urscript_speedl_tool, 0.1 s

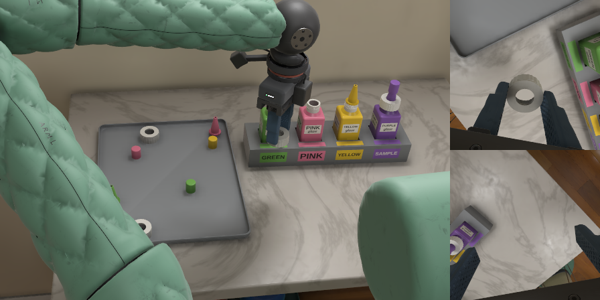R 548 548 973, 0 100 0, 90 0 -43, 110. L 125 672 866, -1 100 -1, 50 1 86, 38. Camera 829, 3 64 77, 100 -4 0

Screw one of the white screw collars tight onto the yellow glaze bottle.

speedl(in_tool([0.000, 0.003, 0.000, 0.00, 0.00, 0.00]), a=5) # right
rq_move(0) # right
speedl(in_tool([-0.120, 0.235, -0.078, -0.02, -0.08, -0.78]), a=5) # left
rq_move(180) # left
